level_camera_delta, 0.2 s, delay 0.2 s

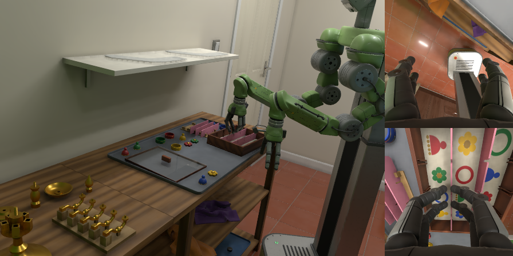R 280 587 1732, -3 100 5, 78 6 -62, 5, tips 18 -10 147, 18 11 147, -18 11 146, -18 -10 146. L 385 571 1352, 0 100 0, 4 0 100, 126, tips 18 74 147, 18 -74 147, -18 -74 147, -18 74 147. Base. Camera 657, 4 33 94, 99 -11 0

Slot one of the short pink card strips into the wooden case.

R442493539497494497507t500497500i500504500m500504500r500496501 L499500500 B500500500
